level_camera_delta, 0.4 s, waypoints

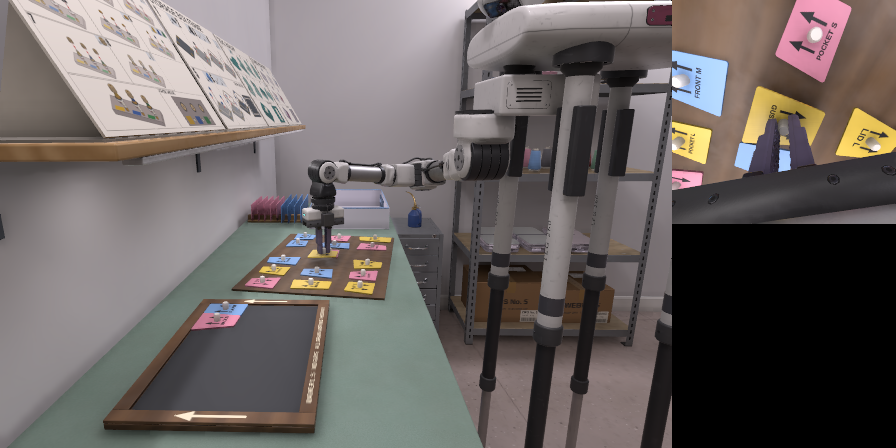R -38 359 1185, 0 100 1, 92 0 38, 12. Base. Camera 410, 0 23 97, 100 1 0

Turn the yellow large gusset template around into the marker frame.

R468480429499448500488 B500500500
